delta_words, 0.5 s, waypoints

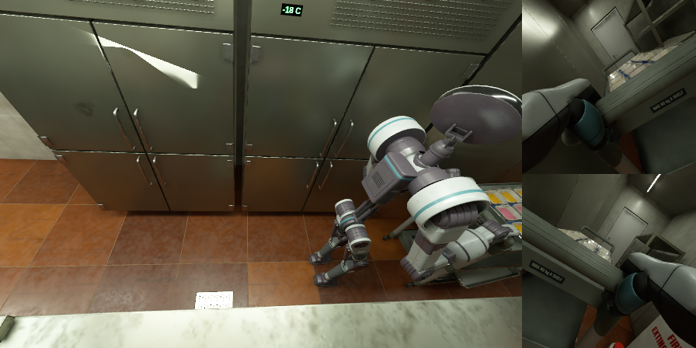R 1504 1078 561, 45 89 5, 89 -45 8, 0, tips 16 59 147, 30 60 154, 6 79 150. L 1475 1071 889, 41 91 10, -90 42 -11, 7, tips 19 -35 152, 32 -63 154, 6 -62 154. Base. Camera 1108, 7 75 65, 100 -9 0

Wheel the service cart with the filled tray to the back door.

R left 7 up 5 near 2 tipaway 1 tipright 2t511529486i497472486m500500500 L right 5 up 4 away 1 ccw 1 tipleft 3 close 7t505460485i497520490m501509495 B552496500
